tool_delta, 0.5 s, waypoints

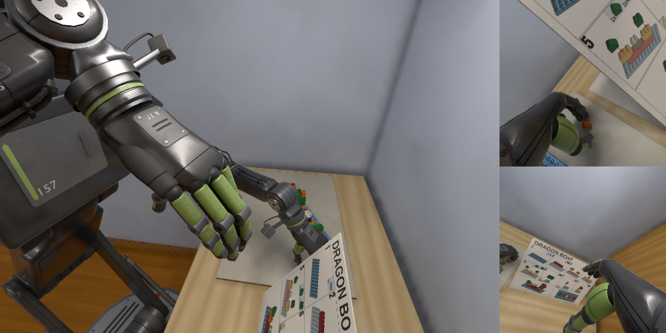R -64 211 217, 0 100 0, 91 0 -41, 96, tips 15 -12 123, 21 106 124, 4 106 125, -13 107 122, -28 104 102. L 157 615 432, -1 100 -1, -81 0 58, 30, tips 15 -24 124, 24 -68 125, 7 -70 125, -10 -40 66, -21 -39 60. Base. Camera 648, -1 54 84, 100 1 0

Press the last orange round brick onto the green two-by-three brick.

R500500500500500500500 L500500501500500500491t500496500i500501500m499502500r500500499l500500500 B500500500
